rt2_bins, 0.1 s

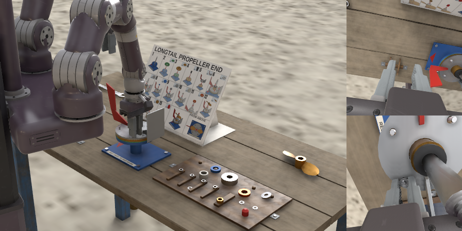R 351 99 108, -1 1 -100, 96 26 0, 15. L 401 414 307, 0 0 -100, 26 -96 0, 30. Base. Camera -368 -1420 945, 45 79 -42, 87 -50 0

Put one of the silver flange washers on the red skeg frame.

0 128 128 126 128 128 128 255 128 128 128 128 128 128 173 128 128 128
